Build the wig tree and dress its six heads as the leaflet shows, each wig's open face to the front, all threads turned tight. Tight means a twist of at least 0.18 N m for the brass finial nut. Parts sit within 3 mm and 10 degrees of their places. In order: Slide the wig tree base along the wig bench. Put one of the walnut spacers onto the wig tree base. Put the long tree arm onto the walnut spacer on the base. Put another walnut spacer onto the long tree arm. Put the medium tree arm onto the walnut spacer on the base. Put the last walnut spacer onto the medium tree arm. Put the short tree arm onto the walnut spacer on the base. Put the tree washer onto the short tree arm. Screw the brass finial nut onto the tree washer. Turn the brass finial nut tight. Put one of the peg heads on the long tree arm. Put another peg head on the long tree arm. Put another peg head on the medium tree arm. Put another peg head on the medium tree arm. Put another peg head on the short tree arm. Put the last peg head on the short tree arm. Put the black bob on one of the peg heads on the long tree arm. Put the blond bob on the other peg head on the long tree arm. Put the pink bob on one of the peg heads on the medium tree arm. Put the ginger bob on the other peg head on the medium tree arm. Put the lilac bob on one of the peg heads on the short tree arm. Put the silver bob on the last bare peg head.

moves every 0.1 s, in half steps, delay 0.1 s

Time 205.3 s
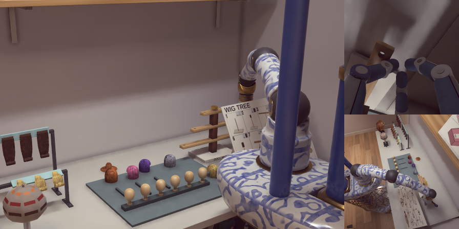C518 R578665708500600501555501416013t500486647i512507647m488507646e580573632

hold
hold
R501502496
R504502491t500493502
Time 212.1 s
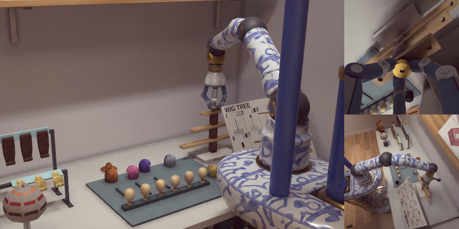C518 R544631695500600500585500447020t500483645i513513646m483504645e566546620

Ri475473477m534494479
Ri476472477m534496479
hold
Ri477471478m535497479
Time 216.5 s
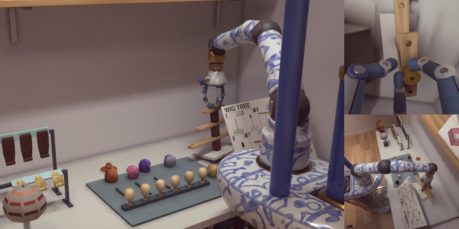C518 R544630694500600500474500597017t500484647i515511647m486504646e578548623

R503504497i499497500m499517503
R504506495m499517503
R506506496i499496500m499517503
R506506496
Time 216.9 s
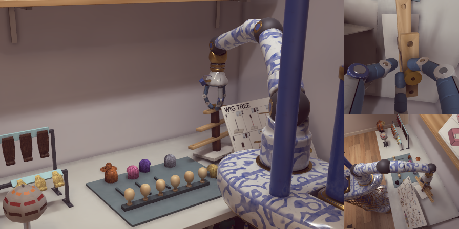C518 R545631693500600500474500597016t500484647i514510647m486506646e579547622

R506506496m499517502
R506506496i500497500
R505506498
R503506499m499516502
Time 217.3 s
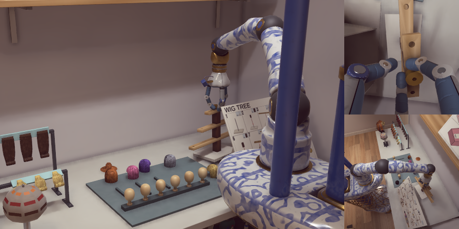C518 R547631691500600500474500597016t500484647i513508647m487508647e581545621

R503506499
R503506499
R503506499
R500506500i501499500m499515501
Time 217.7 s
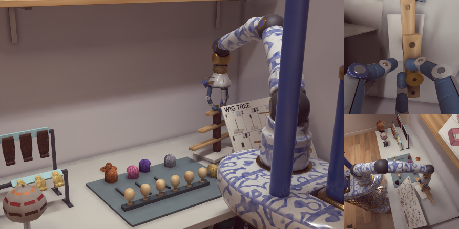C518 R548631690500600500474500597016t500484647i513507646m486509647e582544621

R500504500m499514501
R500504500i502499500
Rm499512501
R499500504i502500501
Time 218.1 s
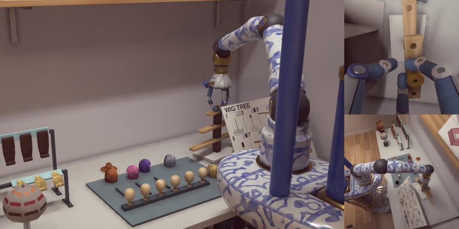C518 R549632689500600500474500597016t500484647i513506646m486511647e582543620

R499494504i502501501m500511501
R499486504m500510501
R499482504i500501500m501508501
R497480503i499501500m502506500
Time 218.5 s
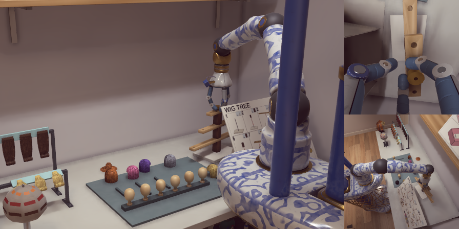C518 R549630689500600500474500597021t500484647i515507647m482514648e582542620

R496482500m505503499
R496488500m507501498
Rm508500498
Rm509499497
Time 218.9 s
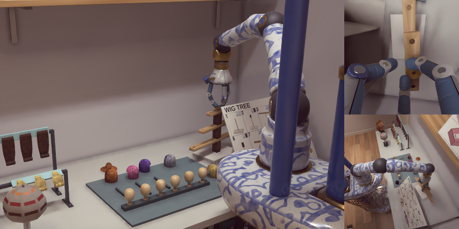C518 R549627689500600500474500597022t500484647i514508647m482517649e582541619

Rm510497497
R496496499m510496496
R496490499m511495496
R496484500t500498500i502501500m508496495
R499488504500512500500t500492500i507504500m493499499
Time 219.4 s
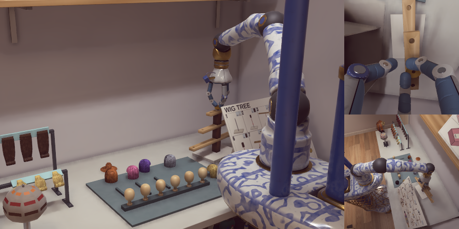C518 R548626689500600500474500597016t500484647i514508647m491513646e582541619

R499496508500524500500t500489500i509506500m485501501e499508504
R498502510500532500500i508505500
R498502512500534500500
R498502512500534500500m496501501
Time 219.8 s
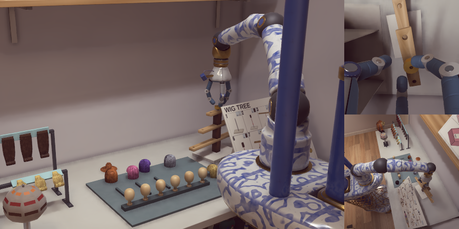C518 R548625691500600500492500600035t500474647i522513647m479513646e581542619

R498502512500534500500
R498502512500534500500
R499500513501534498500
R498500510501532498500
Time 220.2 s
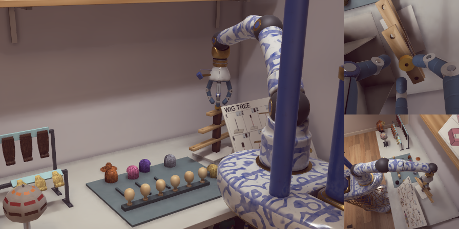C518 R548626694500600500517500599038t500473647i523514647m477513647e579544621

R498500510500530500500
R498500506500518500500
R499502502500506500500
hold
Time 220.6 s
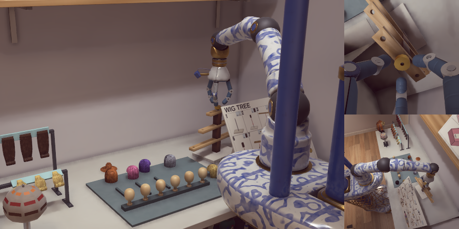C518 R547626695500600500534500594038t500473647i523514647m477513647e577546622

hold
R502508501
R504518501
R504522501503500499500
R502520501
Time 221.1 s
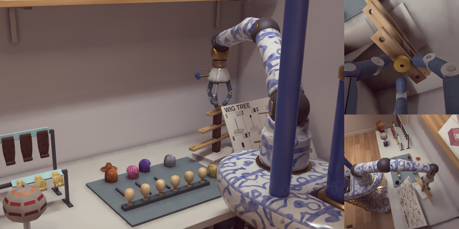C518 R547627695500600500534500594038t500473647i523514647m477513647e577547622

R501510498
hold
R502500501
Rt500503500i497498500m503499500
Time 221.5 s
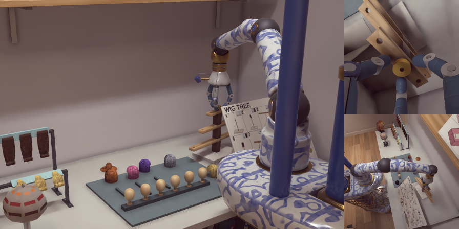C518 R548631696500600501534499594038t500473647i523514647m477513647e577547622

Rt500508500i493496500m508496500
Rt500503500i497498499m504498499
Rt500511496i486492494m514492494
Rt500503500i497498500m503498500
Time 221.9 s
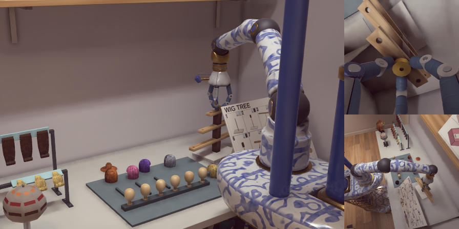C518 R548631696500600501534499594028t500478647i519511647m482511647e577547622

Rt500501501i502501501m498501501
Rt500508497i490494495m510494495
Rt500518490i477487485m523487485
Rt500524485i470482477m530482477
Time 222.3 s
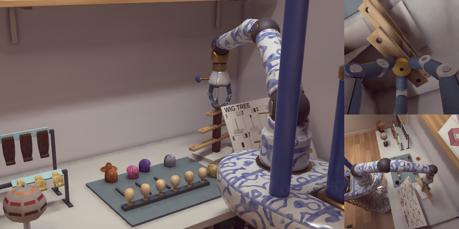C518 R548631696500600501534499594023t500481646i517510646m484509646e577547622

Rt500523486i471483479m529484478
Rt500522487m528484479
Rm528486480
hold
R500498500500498500500
R500502500500488500500
R500504500500478500500
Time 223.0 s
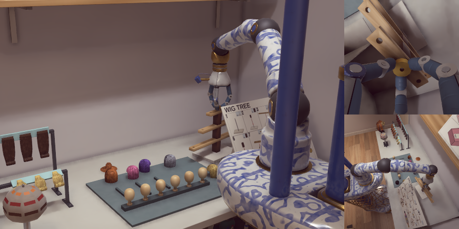C518 R548631696500600501534499594020t500482645i516510645m485508645e577547622

R500504500500474500500
R500504500500474500500i473481480m530487480
R500504500500482500500
hold
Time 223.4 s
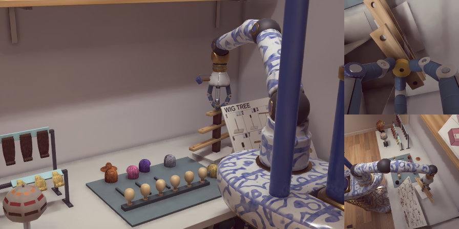C518 R548631696500600501517499598020t500482645i514511645m484507645e578547622

Ri476479480m530488479
hold
R501504498498498499500m528485480
R501504498498488499500
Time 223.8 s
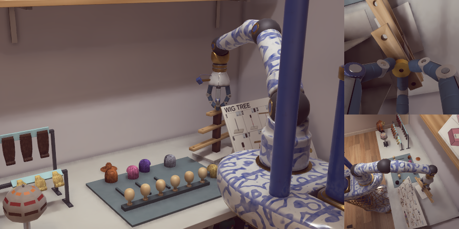C518 R548631696500600501514499599020t500482645i513511644m486510645e578547623

R501504498500478500500
R503504499500472500500i477478481m527484480
R503504499500472500500
R503504499500482500500
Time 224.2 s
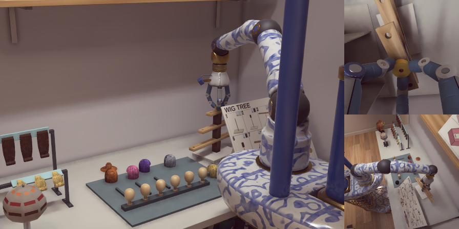C518 R548631696500600501498499600020t500482645i513511644m486510645e578548623

hold
hold
R501504498498488499500i478477481m527484480
R501504498498476499500e509506504
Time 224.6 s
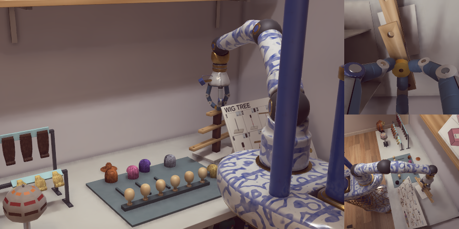C518 R548631696500600501492499600020t500482645i513511644m486510645e579548623

R501504498500472500500
R503504499500472500500
R503504499500482500500
hold
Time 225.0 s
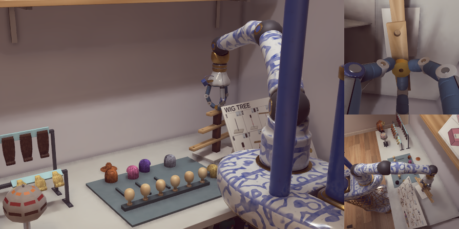C518 R548631696500600501474499596020t500481645i514510644m486510645e580549623

hold
R501504498500488500500
R501504498500476500500
R501504496500472500500t500523487i478477481m526483481
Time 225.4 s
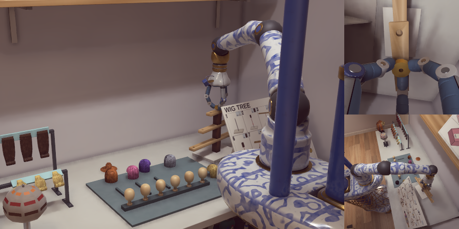C518 R548631696500600501468499595020t500481645i514510644m486510645e580549623

R503504497499472497500
R503504499499482497500
hold
hold
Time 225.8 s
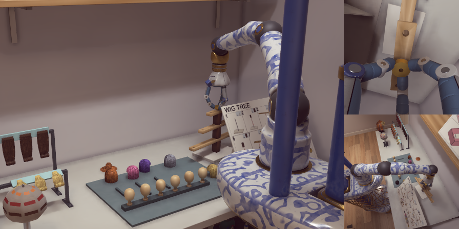C518 R548631696500600501454499589020t500481645i514510644m487510645e581549624

R501504496500480500500
R501504496500460500500
R503504497500452500500
R503504497498456499500i478477481m525482481
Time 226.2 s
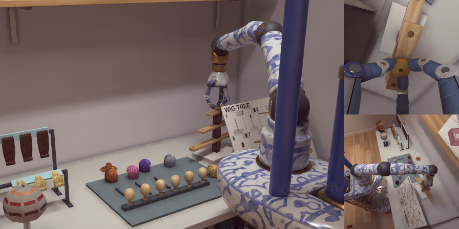C518 R548631696500600502438499579020t500481645i514510644m487510645e581549624

R503504497498472499500
hold
hold
R503504497500484500500
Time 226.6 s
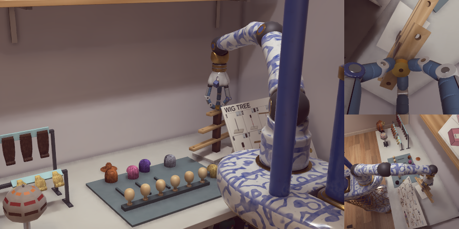C518 R548631696500600501426499567020t500481645i514510644m487510645e582550624

R503504497500468500500
R503504497500462500500i479477482m524482482
R503504497498462499500e511510504
R503504497498462499500
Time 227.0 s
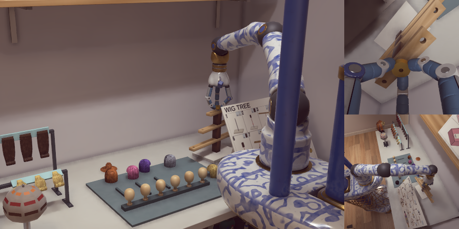C518 R547631696500600502413499550020t500481645i514510644m487510645e583550624

R503504499500466500500
R503504497500478500500
hold
hold
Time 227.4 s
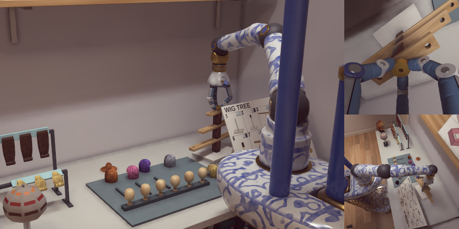C518 R547631696500600502405499532020t500481645i515509644m487510645e585551625

R505504498498482499500m523481482
R505504498498464499500
R505502498500456500500
R504502500500456500500
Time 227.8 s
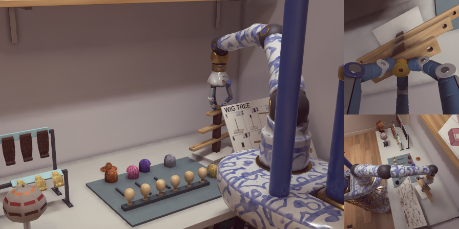C518 R547631696500600501401500515020t500481645i514509644m486510645e585552625

R504504500500456500500
R504504500500458500500
R504502500500474500500
hold
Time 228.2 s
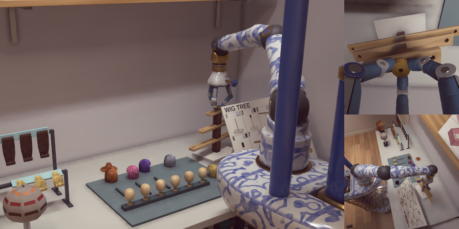C518 R547631696500600501401500487020t500481645i515509644m486510645e586552625

hold
R504500500
R504498500t500518491i482486488m518486488
Rt500506498i494494497m506494497
R504498500t500499500i501500500m499500500
Rt500499500i501500500m499500500
Rt500498499i502500499m499500499
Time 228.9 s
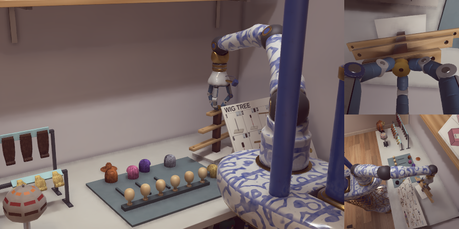C518 R548631696500600501401500483023t500480646i516511645m485511646e586552625

Rt500498499m499500499
Rt500496500i503500499m498500499
Rt500498501
Rt500499500i502500500m498500499
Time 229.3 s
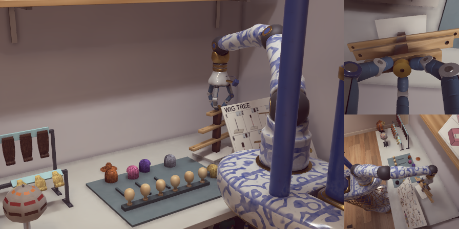C518 R548631696500600501401500483029t500477645i518512645m483512645e587552625

R500496500
R500494500m499500500
Rm500500501
Rt500499501i501501501m498501501
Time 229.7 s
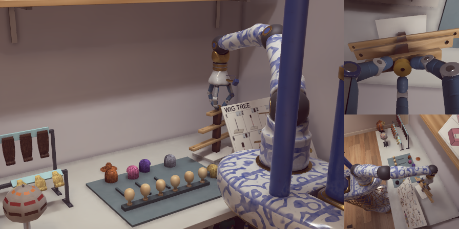C518 R548630696500600501401500483030t500477645i519512645m481512644e587552625

Rt500498501i502501501m497501501
Rt500497501i503501501m497501501
R498496499i503501501m497500501
R494478498500502500500t500498501m498500501
R485460499500508500500t500501501i500500501m501499501
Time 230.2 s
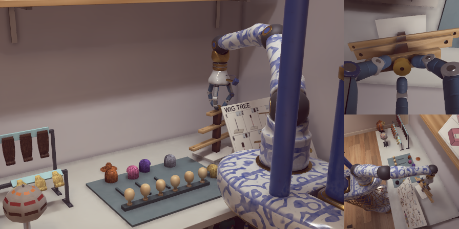C518 R548630696500600501401500483035t500474646i522513646m478513646e586552625

R454458497500524500500t500507501i494496501m506496501
R424470492500542500500t500512500i491494500m510494500
R422486479500554500500t500503499i497498499m504498499e456494496
R439498464500560500500t500512495i486492493m515492493e476484491
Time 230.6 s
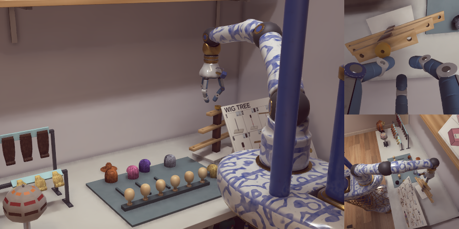C518 R536622694500600501400500506022t500482647i517509647m484509647e579550624

R462510453500560500500t500503500i496498500m503498500
R479518445499560502500t500507498i492496497m508495497
R490524436499562502500t500512494i485492491m515491490
R500528434499560502500t500499501i501501501m499500501
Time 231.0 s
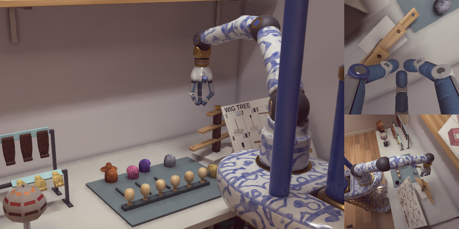C518 R529625684500600501413499548007t500488645i509505644m491505644e577544621

R503534432499560502500t500504498i494497497m506497497
R503540432499560502500t500494504i506504505m493504505
R506554434499558502500
R507570438498556499500m494504503
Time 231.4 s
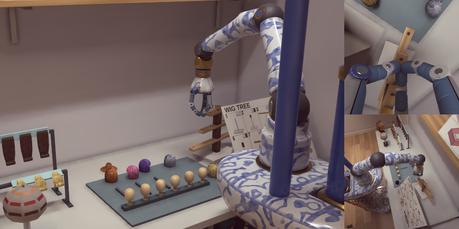C518 R529633669499600502442498582004t500489645i508505644m492504644e577535614

R509588454498544499500
R507600471499532502500e486530525
R506600483499520502500e488540532
R505586491500512500500e485540528
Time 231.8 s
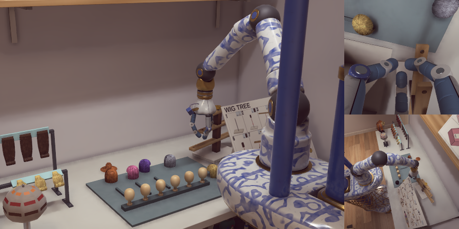C518 R531653660499600501469499595013t500485647i512507647m488507646e574536614

R504564495
R501544496
R500522500
hold
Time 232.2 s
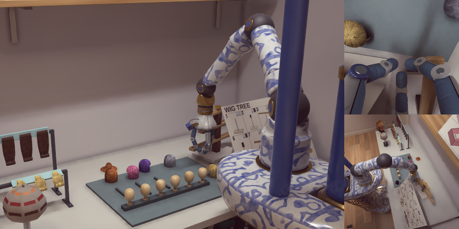C518 R532666659499600501472499596013t500485647i512507647m487507646e571543619

hold
hold
R496500505
R489500511
R489500511
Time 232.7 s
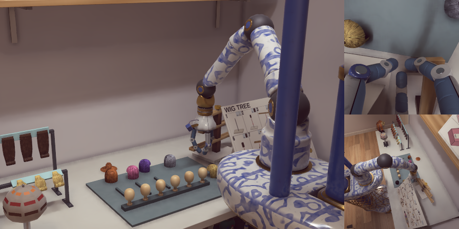C518 R531666660499600501472498596013t500485647i512507647m487507646e571544620

R493500506
R496498505
R497498503
R497500501
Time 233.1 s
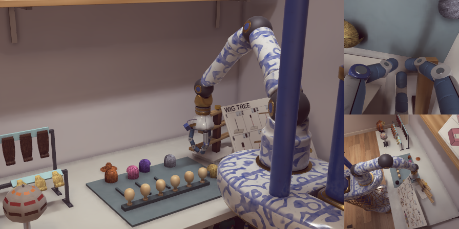C518 R530666662499600501472498596013t500485647i512507647m487507646e570545620

hold
hold
R499500502
hold
hold
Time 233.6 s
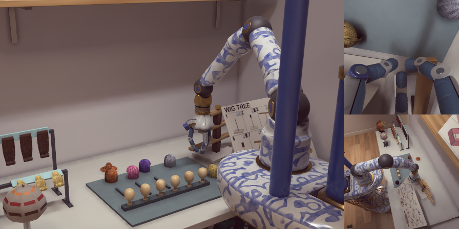C518 R529666662499600501472498596013t500485647i512507647m487507646e570546621

hold
R509492493
R518482488
R517464494
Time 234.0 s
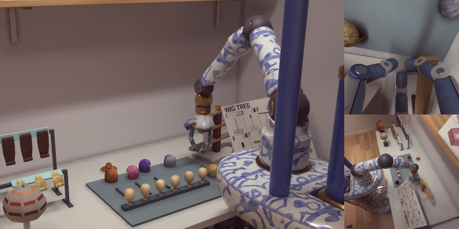C518 R530665661499600501472498596013t500485647i512507647m487507646e570545620

R514452503
R511448511
R513450516
R517462524
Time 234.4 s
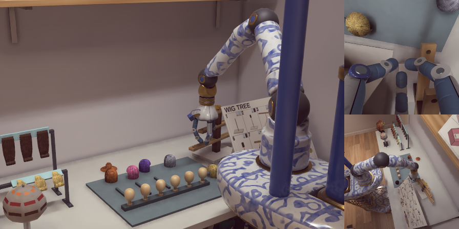C518 R533655662499600502472498596013t500485647i512507647m487507646e574539617

R520478531
R520488531
R517494528
R511498517
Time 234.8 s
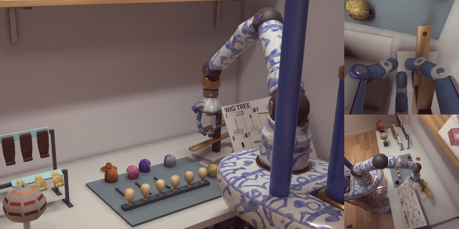C518 R537650668499600501472498596013t500485647i512507647m487507646e577538616

hold
hold
hold
R499500502
R497500503
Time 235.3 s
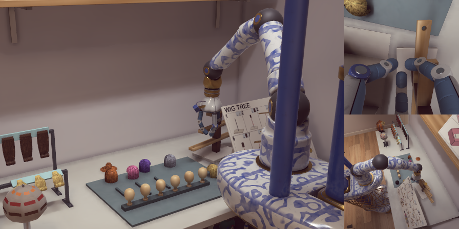C518 R538650670499600501472498596013t500485647i512507647m487507646e578539617

R497500503
R497500503
R497498503
R497498503
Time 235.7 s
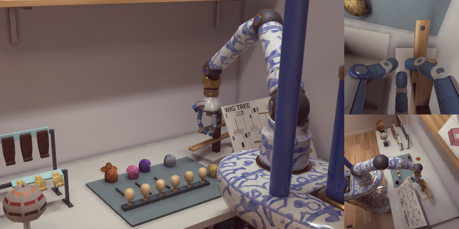C518 R538650670499600501472498596013t500485647i512507647m487507646e577539617

R497500503
hold
hold
hold
